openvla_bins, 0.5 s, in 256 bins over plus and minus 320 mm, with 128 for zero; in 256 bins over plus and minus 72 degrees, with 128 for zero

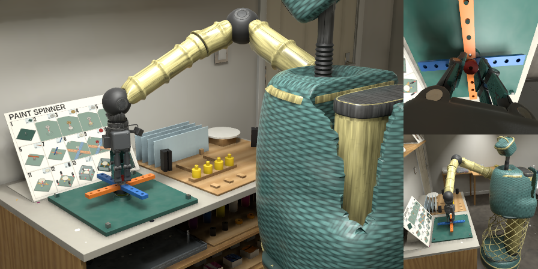R -252 123 1772, 2 96 29, 37 26 -89, 28. Base. Camera 731, -1 -96 -29

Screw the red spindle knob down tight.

128 128 128 129 225 158 51 128 128 128
